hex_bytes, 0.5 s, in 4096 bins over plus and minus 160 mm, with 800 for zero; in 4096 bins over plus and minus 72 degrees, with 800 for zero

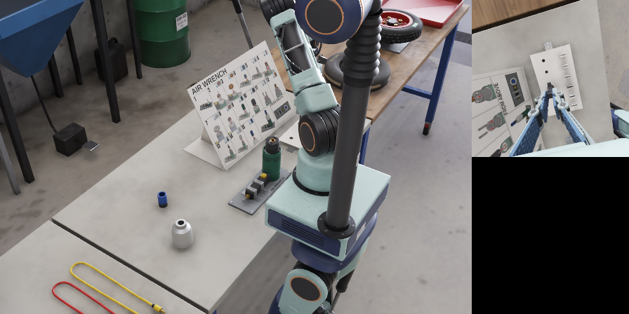R 225 1110 1634, 0 100 0, 83 0 -56, 12. Base. Camera 2029, -1 63 78, 100 1 0

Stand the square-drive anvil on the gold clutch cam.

51185B4C8800800800FFF800800800
